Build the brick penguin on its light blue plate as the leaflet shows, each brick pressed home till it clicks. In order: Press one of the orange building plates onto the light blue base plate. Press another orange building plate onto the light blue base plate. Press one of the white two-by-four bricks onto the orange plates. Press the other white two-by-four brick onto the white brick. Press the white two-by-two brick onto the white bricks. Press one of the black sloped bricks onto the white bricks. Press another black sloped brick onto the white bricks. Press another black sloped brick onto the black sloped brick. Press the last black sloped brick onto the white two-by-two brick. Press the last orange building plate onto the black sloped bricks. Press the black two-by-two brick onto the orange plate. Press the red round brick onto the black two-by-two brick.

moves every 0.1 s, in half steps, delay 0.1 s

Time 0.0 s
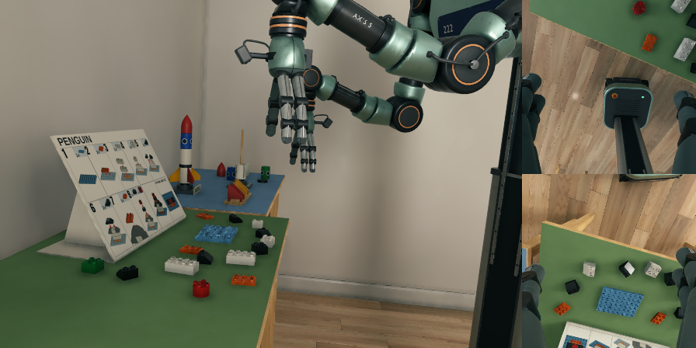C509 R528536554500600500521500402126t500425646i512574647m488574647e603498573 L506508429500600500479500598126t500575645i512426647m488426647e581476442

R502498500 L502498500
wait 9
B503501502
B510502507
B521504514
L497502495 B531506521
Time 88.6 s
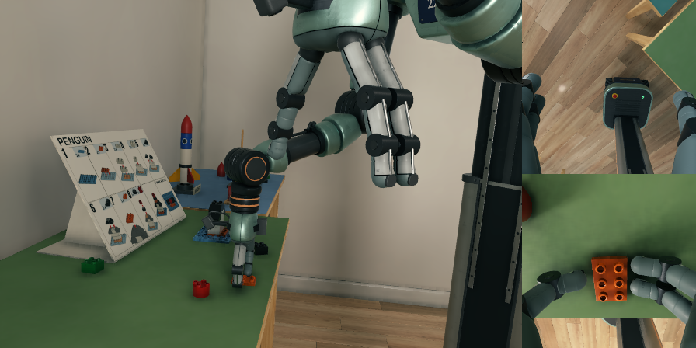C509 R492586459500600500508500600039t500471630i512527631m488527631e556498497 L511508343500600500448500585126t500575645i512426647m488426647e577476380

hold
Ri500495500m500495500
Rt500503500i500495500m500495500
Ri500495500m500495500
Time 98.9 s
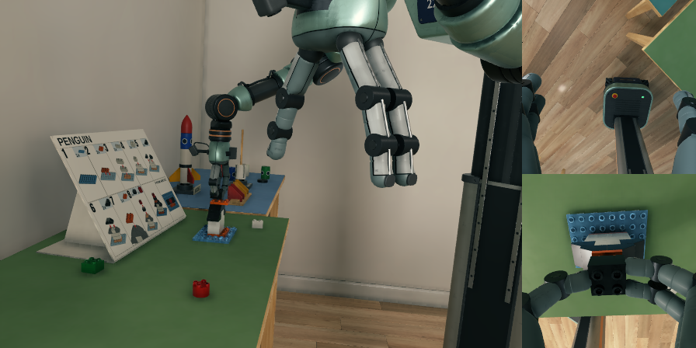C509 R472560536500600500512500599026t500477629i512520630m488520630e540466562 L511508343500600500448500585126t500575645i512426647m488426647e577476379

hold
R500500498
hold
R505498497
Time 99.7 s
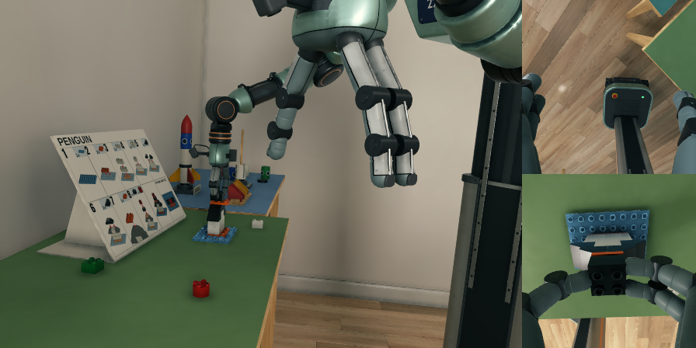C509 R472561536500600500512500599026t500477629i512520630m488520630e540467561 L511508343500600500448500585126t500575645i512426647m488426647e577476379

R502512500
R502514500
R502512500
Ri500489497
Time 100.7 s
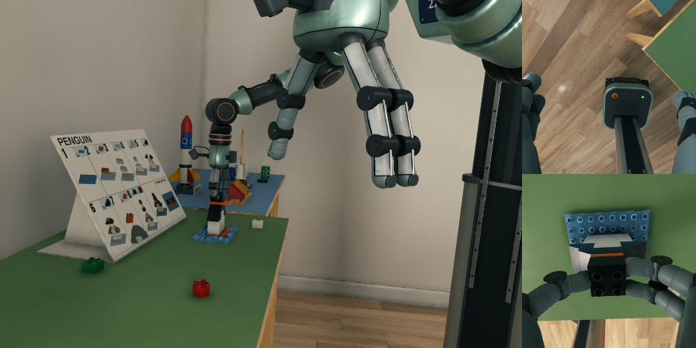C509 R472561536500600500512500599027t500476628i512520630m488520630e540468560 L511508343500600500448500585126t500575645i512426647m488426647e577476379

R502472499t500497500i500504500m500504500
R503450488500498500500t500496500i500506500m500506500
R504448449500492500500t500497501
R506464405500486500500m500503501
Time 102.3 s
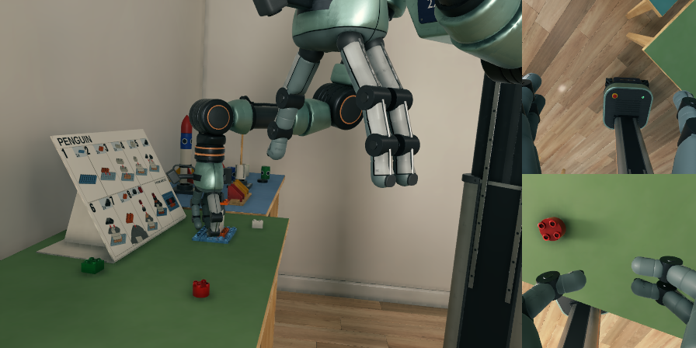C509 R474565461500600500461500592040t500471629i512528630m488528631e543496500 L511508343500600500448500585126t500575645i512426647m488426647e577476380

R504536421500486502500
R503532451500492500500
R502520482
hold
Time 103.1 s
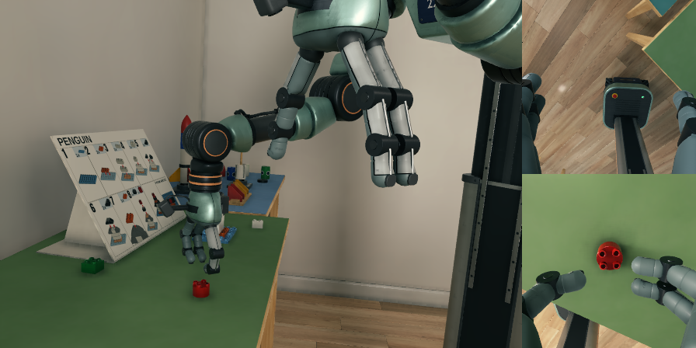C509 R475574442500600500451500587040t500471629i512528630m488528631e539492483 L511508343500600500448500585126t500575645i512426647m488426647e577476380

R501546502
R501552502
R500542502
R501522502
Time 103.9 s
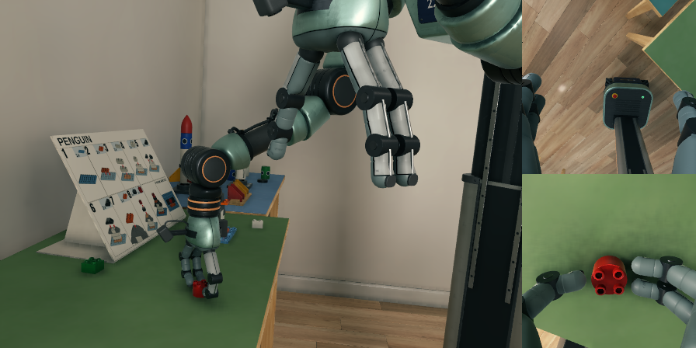C509 R474585442500600500451500587040t500471629i512528630m488528631e534489480 L511508343500600500448500585126t500575645i512426647m488426647e577476380

Rt500506501m500495500
Rt500505500i500495500m500495500
Rt500503500i500495500m500495500
Ri500495500m500495500
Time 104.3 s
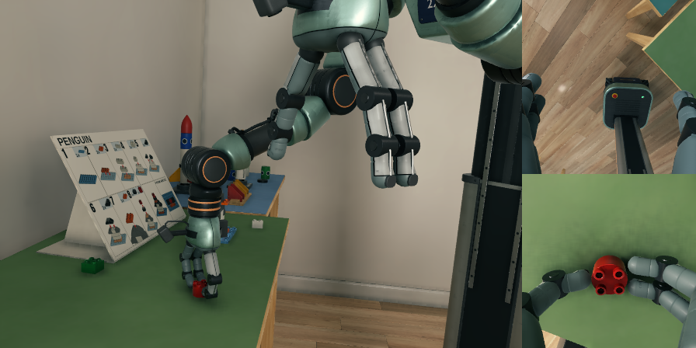C509 R475585442500600500451500587032t500476630i512524631m488524631e534489480 L511508343500600500448500585126t500575645i512426647m488426647e577476380

Rt500502500i500495500m500495500
Rt500503500i500495500m500495500
Rt500501498i500498499m500498499
Rt500507496i500494497m500494497
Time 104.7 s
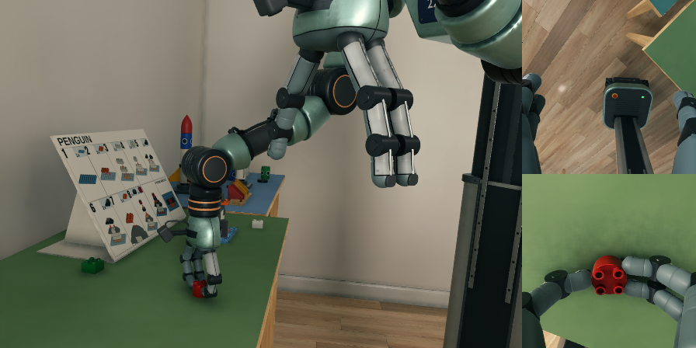C509 R475585442500600500451500587026t500477630i512519631m488519631e534489480 L511508343500600500448500585126t500575645i512426647m488426647e577476380

Rt500512493i500490495m500490495
R502494500t500514492i500489494m500489494
R500474500t500514493i500487494m500487494
R501450506500502500500
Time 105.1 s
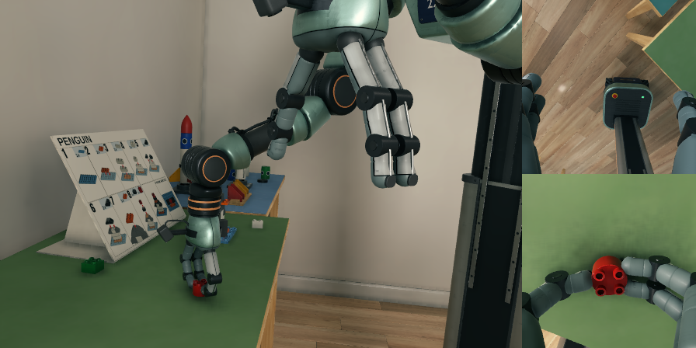C509 R474584442500600500451500587024t500478628i512519631m488519631e534489480 L511508343500600500448500585126t500575645i512426647m488426647e577476380

R501432533500508500500
R501426566500512500500
R501434593500516500500
R500448605500520500500
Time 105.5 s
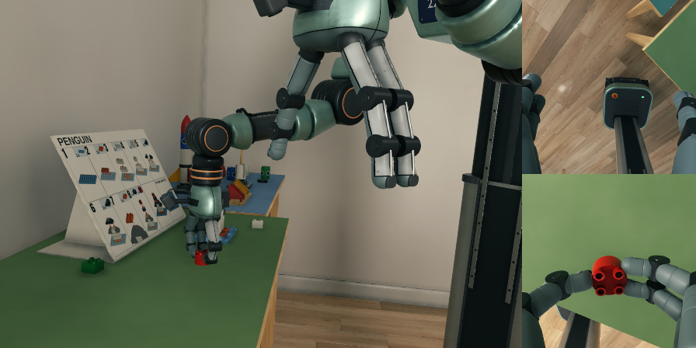C509 R474570451500600500457500590024t500478629i512519631m488519631e541494489 L511508343500600500448500585126t500575645i512426647m488426647e577476380

R501460611500522500500
R500466613500522500500
R500470613500524498500
R498470613500526498500
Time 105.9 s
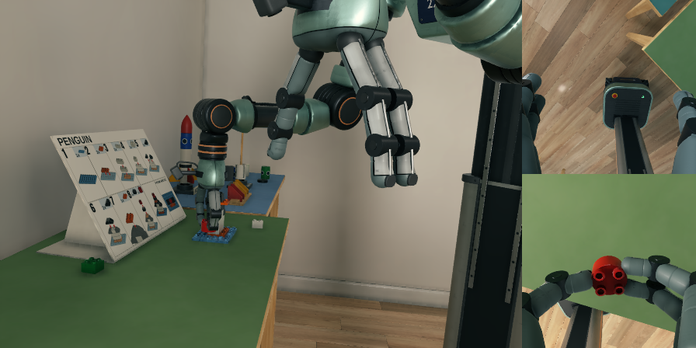C509 R474562474499600500472500596024t500478629i512519631m488519631e544496510 L511508343500600500448500585126t500575645i512426647m488426647e577476380

R500470613500524500500
R500468615500524500500
R500468615500524500500
R501470611500524500500
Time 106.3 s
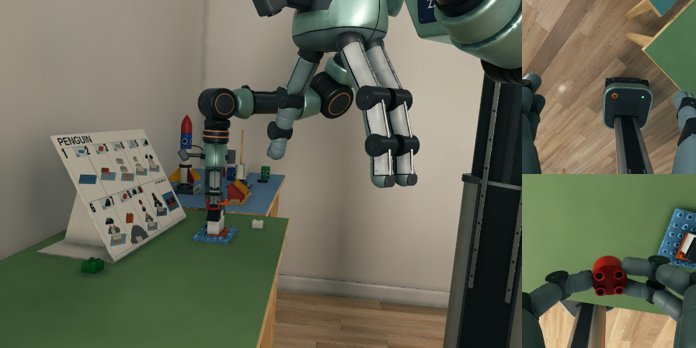C509 R473556498500600500490500599024t500478629i512519631m488519631e543488535 L511508343500600500448500585126t500575645i512426647m488426647e577476380

R500470615500524500500
R500472613500522500500
R501476611500518500500
R503482603500514500500
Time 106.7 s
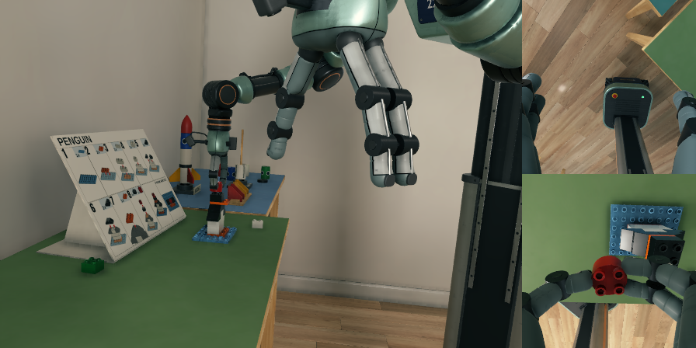C509 R473551522500600500506500600024t500478629i512519631m488519631e539470558 L511508343500600500448500585126t500575645i512426647m488426647e577476380

R501500574500510500500
R501516539500506500500
R504516511
Rt500514494i500487493m500487493
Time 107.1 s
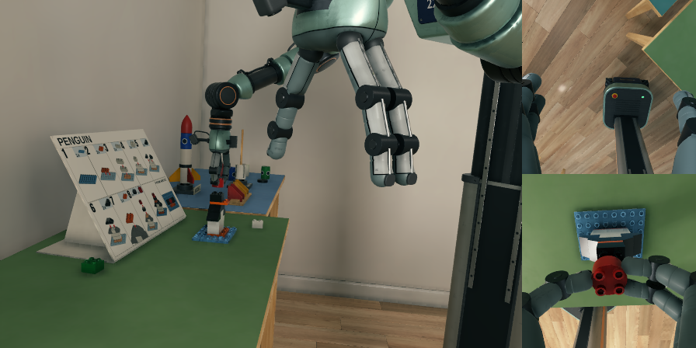C509 R472552536500600499513501599024t500478629i512519631m488519631e537457566 L511508343500600500448500585126t500575645i512426647m488426647e577476379

hold
hold
R501506502504500501500
R499514504506500499500
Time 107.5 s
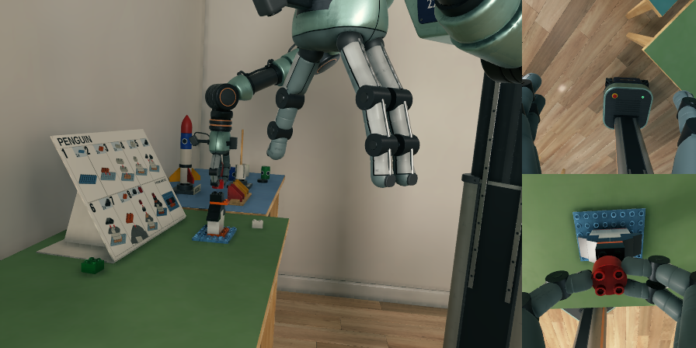C509 R472552536500600500513500599024t500478629i512519631m488519631e538458566 L511508343500600500448500585126t500575645i512426647m488426647e577476379

R500514500
R502508500
R500502500
hold
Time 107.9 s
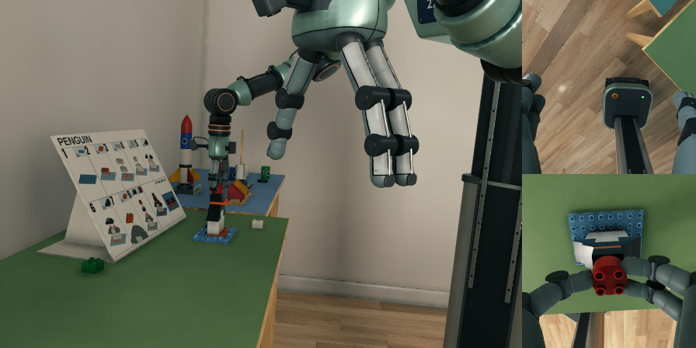C509 R472555536500600502513498599024t500478629i512519631m488519631e539463563 L511508343500600500448500585126t500575645i512426647m488426647e577476379

R502498499
R507498497
R506498499
R505500503
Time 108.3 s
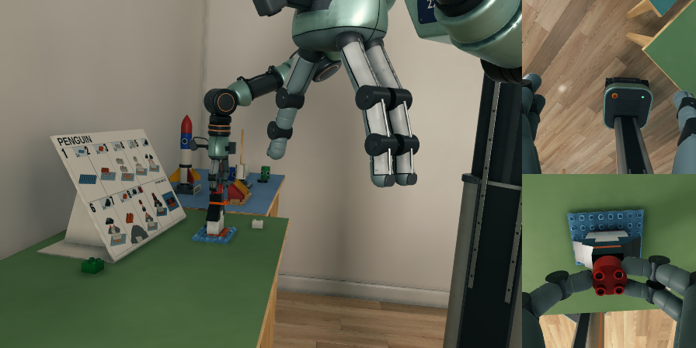C509 R472556536500600502513498599024t500478629i512519631m488519631e539463563 L511508343500600500448500585126t500575645i512426647m488426647e577476379

R503504503
R502508500
R502512500
R502514500
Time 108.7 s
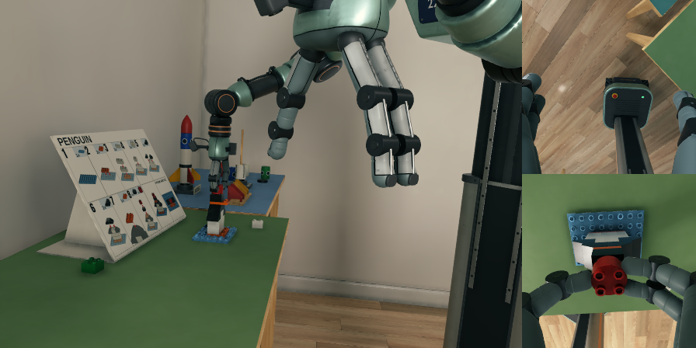C509 R472556536500600502513498599024t500478629i512519631m488519631e539464563 L511508343500600500448500585126t500575645i512426647m488426647e577476380

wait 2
R502510500
Rt500513495m500486493
Rt500510496i500489495m500489495
R502504500496500501500t500503499i500496499m500496499
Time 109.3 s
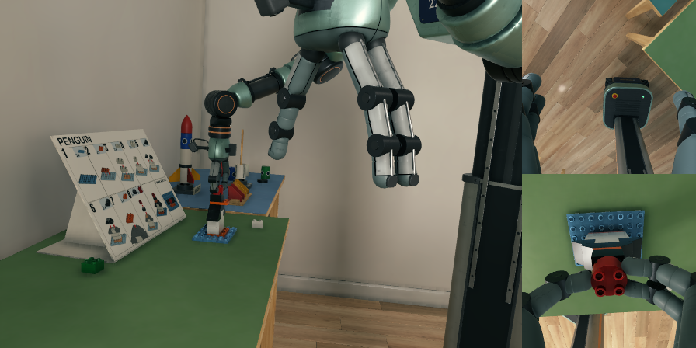C509 R472557536500600503513497599024t500478629i512519630m488519630e539465562 L512508343500600500448500585126t500575645i512426647m488426647e577476380

R502498500494500501500t500499500i500501500m500501500
R502496500t500498500i500502500m500502500
R502492500t500497500i500504500m500504500
R502472500t500496500i500505500m500505500
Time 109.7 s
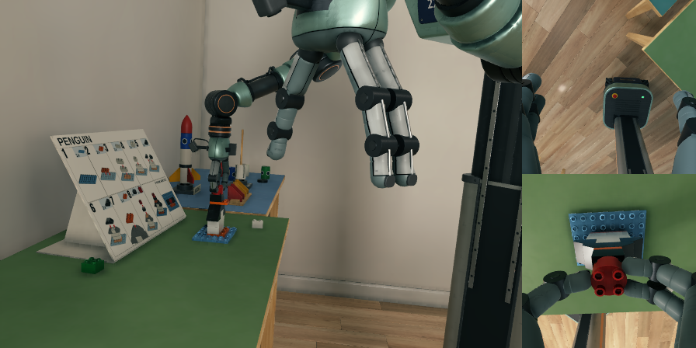C509 R472557536500600500513500599027t500476629i512520630m488520630e539463563 L511508343500600500448500585126t500575645i512426647m488426647e577476379

R505448495t500489502i500513502m500513502
R518428475t500487508i500513507m500513507
R532422450
R546442425t500495505i500508506m500508506
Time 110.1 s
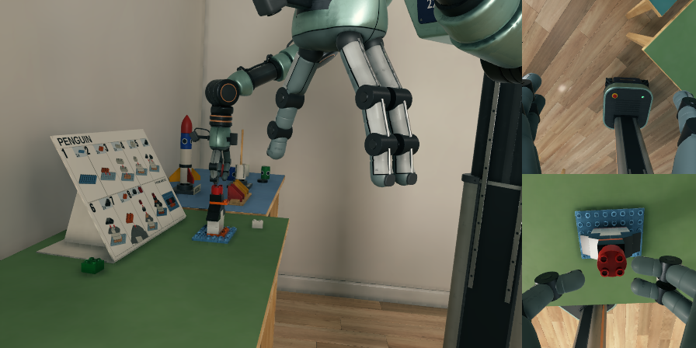C509 R473547534499600500513500599047t500467632i512530633m488530633e535452569 L511508343500600500448500585126t500575645i512426647m488426647e577476379

R554466410m500504503
R549484421
R533490446
R516496475
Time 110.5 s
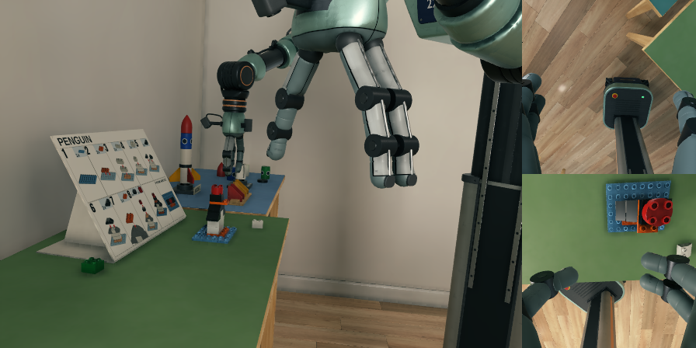C509 R483539518500600500513500599059t500462637i512538639m488538639e535449570 L511508343500600500448500585126t500575645i512426647m488426647e577476379

R508498492
Rt500499501
hold
hold
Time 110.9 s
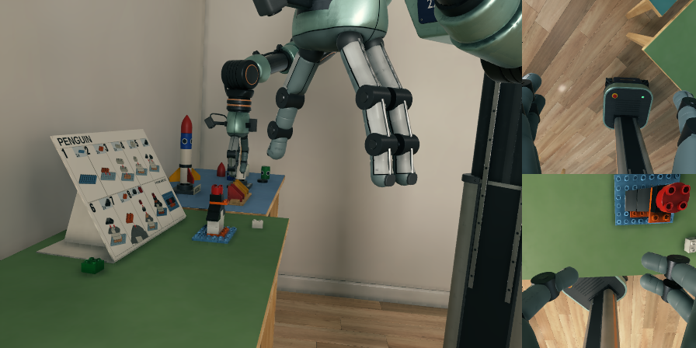C509 R485539515500600500513500599060t500462637i512538639m488538639e537453569 L511508343500600500448500585126t500575645i512426647m488426647e577476380

hold
hold
hold
hold
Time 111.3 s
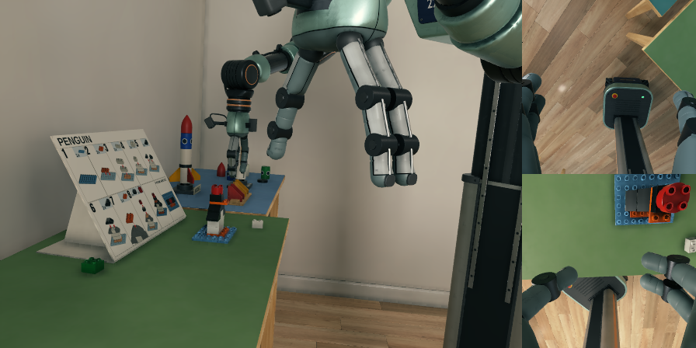C509 R485539515500600500513500599060t500461638i512538639m488538639e537453569 L511508343500600500448500585126t500575645i512426647m488426647e577476380

hold
hold
hold
hold
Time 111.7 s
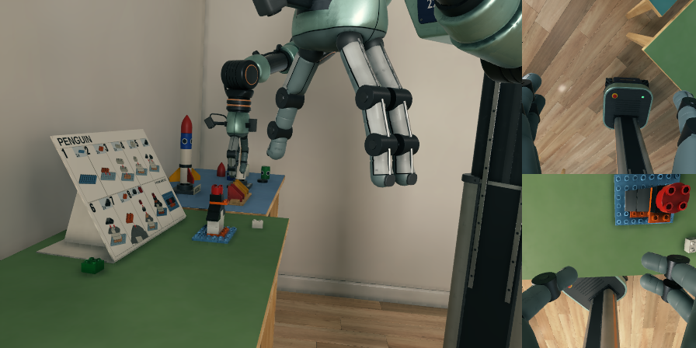C509 R485539515500600500513500599060t500461638i512538639m488538639e537453569 L511508343500600500448500585126t500575645i512426647m488426647e577476380

done
